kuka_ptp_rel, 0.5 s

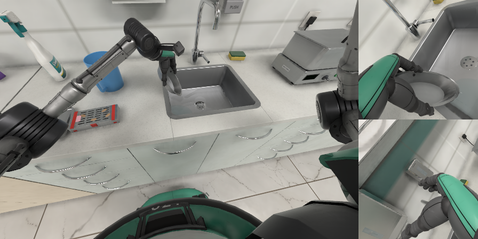R joints 67 49 -21 138 19 -95 136, 487 -219 453, 90 44 1, 44 -90 0, 96, tips 15 -12 123, 21 106 124, 4 106 125, -13 107 122, -28 104 102. L joints 72 15 -59 86 46 -72 27, 585 -64 92, 7 -7 -100, -84 54 -10, 75, tips 16 4 125, 26 -85 129, 3 -87 127, -14 -80 125, -37 -121 88. Torso joints 267. Camera 120 -15 397, 58 -12 -80, -19 -98 2

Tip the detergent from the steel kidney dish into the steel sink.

R: PTP_REL {A1 0.07, A2 -0.03, A3 -0.03, A4 0.05, A5 -0.01, A6 -0.09, A7 0.00}
L: PTP_REL {A1 -9.45, A2 9.91, A3 7.94, A4 6.48, A5 11.51, A6 4.62, A7 -3.34}
L: GRIP(59.6)
